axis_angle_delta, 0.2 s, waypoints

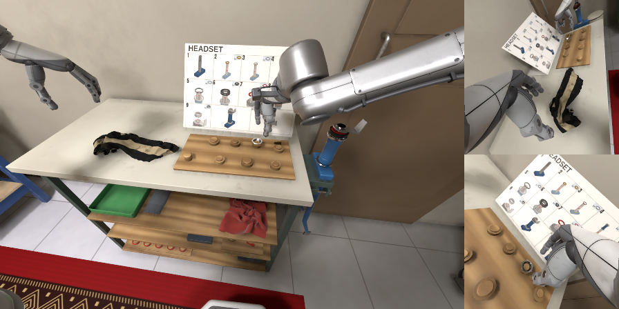R 607 -42 91, 5 0 -100, 95 31 5, 29, tips 13 19 134, 16 82 135, 7 47 80, -11 44 71. L 555 482 177, 0 0 -100, -64 77 0, 81, tips 11 -2 134, 25 -100 136, 7 -100 135, -11 -100 131. Base. Head 5 42. Camera 138 9 391, 74 6 -67, 9 -100 0

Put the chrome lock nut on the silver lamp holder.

right position: 0.2 0.7 -0.8; rotation: 0.24 0.04 0.97 2.8; gripper: 3.0; thumb: -0.1 0.0 0.0; index: 0.0 0.0 0.0; middle: 0.0 0.0 0.0; ring: 0.0 0.0 0.0
left position: 0.0 0.0 0.0; gripper: 8.1; thumb: 0.0 0.1 0.0; index: 0.0 0.0 0.0; middle: 0.0 0.0 0.0; ring: 0.0 0.0 0.0
base: 0.0 0.0 0.0
